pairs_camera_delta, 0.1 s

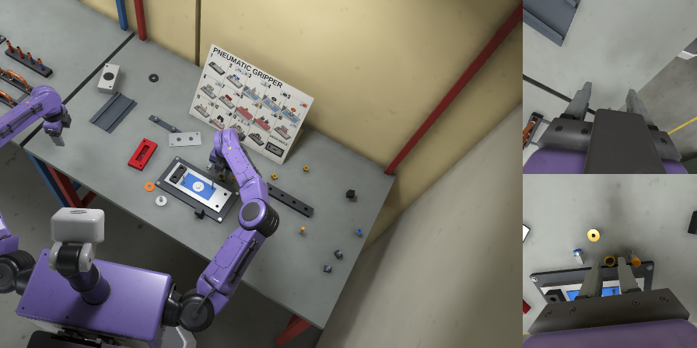R -139 -10 1676, -13 45 88, 89 44 -9, 30. L -698 -140 1623, -13 45 89, -6 89 -46, 65. Base. Camera 1547, 13 -45 -88

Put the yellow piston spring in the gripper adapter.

R: position x=-4 y=+14 z=+26 rotation rx=+0.2 ry=+0.0 rz=+0.0 | L: position x=+0 y=+0 z=+0 | base forward=+0 left=+0 turn_left=+0.0
